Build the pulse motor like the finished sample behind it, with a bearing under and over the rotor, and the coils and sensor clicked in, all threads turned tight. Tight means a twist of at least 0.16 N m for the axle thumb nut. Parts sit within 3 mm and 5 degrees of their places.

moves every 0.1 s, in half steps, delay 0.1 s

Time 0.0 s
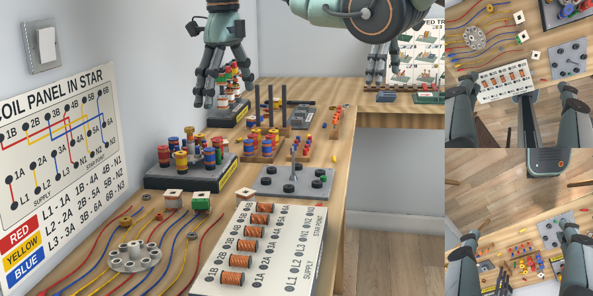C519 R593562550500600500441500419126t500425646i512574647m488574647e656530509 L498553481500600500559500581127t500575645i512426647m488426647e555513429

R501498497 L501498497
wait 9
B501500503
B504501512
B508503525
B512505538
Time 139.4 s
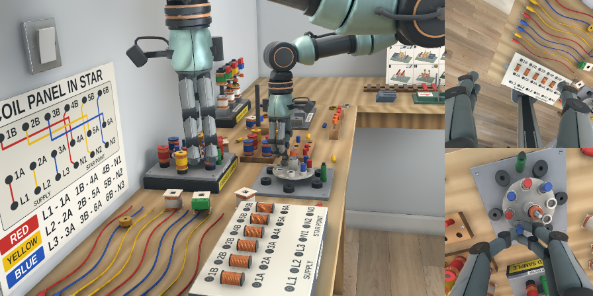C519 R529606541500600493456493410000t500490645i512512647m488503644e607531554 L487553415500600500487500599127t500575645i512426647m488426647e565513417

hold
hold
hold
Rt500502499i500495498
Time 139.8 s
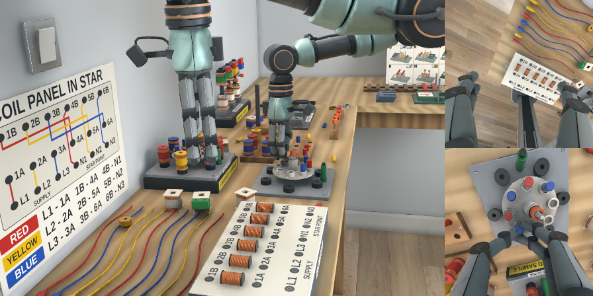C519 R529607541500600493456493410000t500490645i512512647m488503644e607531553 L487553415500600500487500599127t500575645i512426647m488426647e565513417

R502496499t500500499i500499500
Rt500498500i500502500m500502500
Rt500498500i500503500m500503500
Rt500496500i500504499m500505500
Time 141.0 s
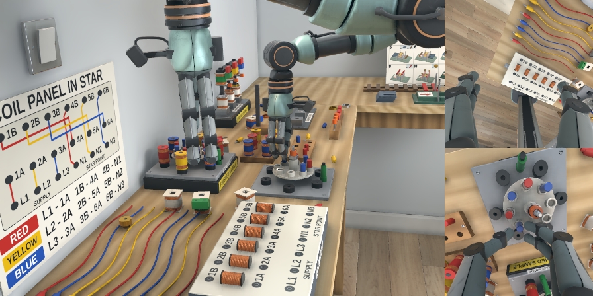C519 R529604541500600493457494410016t500483645i512516647m488515646e607531555 L487553415500600500487500599127t500575645i512426647m488426647e565513417

R533470560503484501500
R542482578504482500500
R548494588504482500500
R550508592504482500500
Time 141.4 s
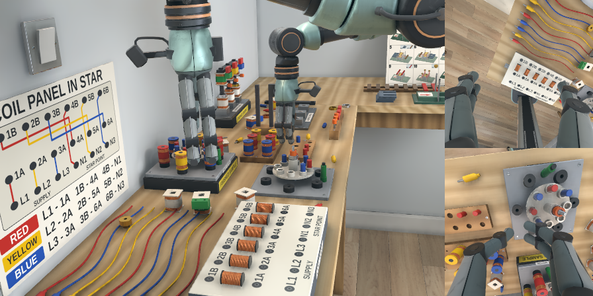C519 R535599553500600495468496405016t500483645i512516647m488516646e612522570 L487553415500600500487500599127t500575645i512426647m488426647e565513417

R550520592503480501500
R543530582503482501500
R538538569504484500500
R528536549504486500500
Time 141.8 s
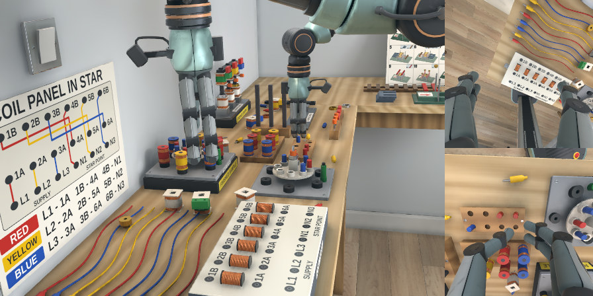C519 R545603572500600498481498402016t500483645i512516647m488516646e616509584 L487553415500600500487500599127t500575645i512426647m488426647e565513416

R517528527503490501500
R509516512503494501500
R505506502
hold
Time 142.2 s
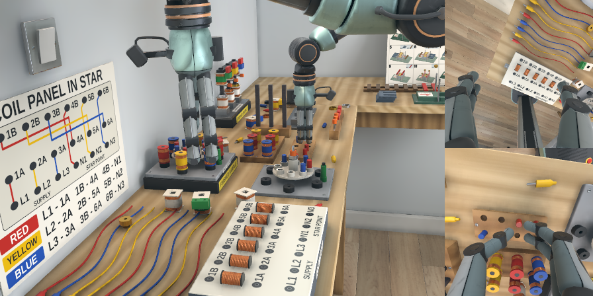C519 R549609580500600500489500401016t500483645i512516647m488516646e617509583 L487553415500600500486500599127t500575645i512426647m488426647e565513416

hold
hold
R502502499
R502510499
R500516500
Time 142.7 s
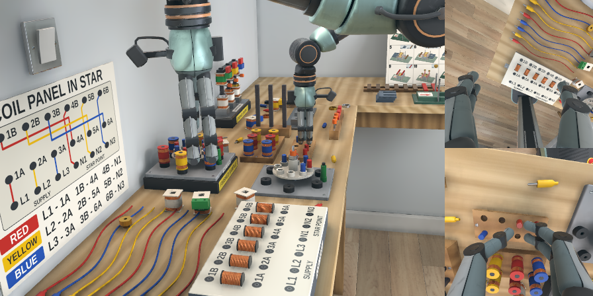C519 R549610580500600500489500401016t500483645i512516647m488516646e617510583 L487553415500600500486500599127t500575645i512426647m488426647e565513416

R500520500
R501516497
R501510497
hold
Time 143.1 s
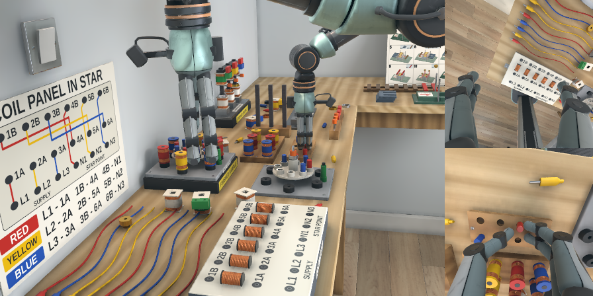C519 R549614580500600500489500401016t500483645i512516647m488516646e616513580 L487553415500600500487500599127t500575645i512426647m488426647e565513416

hold
hold
Rt500505500i500495500m500496500
hold
Ri500495500
